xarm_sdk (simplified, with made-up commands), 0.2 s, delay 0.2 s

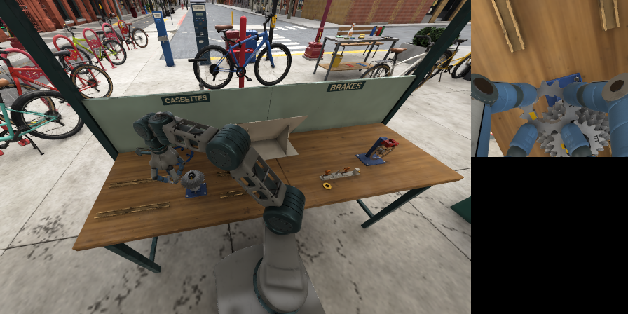R 502 330 165, 0 0 -100, 46 -89 0, 42, tips 0 -31 157, 31 0 157, 0 30 157, -31 0 157. Base. Head -12 45. Camera 19 146 718, 69 -15 -71, -21 -98 0
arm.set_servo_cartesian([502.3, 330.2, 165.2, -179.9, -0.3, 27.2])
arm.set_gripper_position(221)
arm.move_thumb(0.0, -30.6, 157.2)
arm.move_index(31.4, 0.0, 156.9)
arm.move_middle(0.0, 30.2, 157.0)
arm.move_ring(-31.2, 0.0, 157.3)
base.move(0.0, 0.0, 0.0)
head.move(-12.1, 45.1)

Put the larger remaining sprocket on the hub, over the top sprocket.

arm.set_servo_cartesian([515.9, 259.3, 168.3, -180.2, 0.4, 20.6])
arm.set_gripper_position(143)
arm.move_thumb(0.0, -23.5, 155.0)
arm.move_index(20.1, 0.0, 153.0)
arm.move_middle(0.0, 18.3, 152.9)
arm.move_ring(-18.4, 0.0, 153.2)
